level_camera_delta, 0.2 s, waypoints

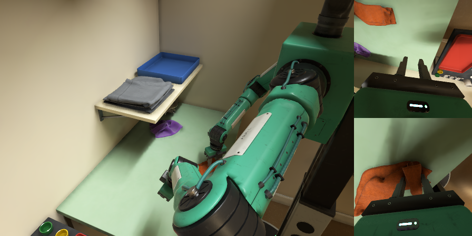R 220 930 918, 0 100 0, 90 0 43, 42. L -27 703 552, -27 90 35, -52 17 -84, 30. Base. Camera 953, 1 56 83, 100 -2 0

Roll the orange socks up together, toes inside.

R498501503500500500500 L500500500 B500500500
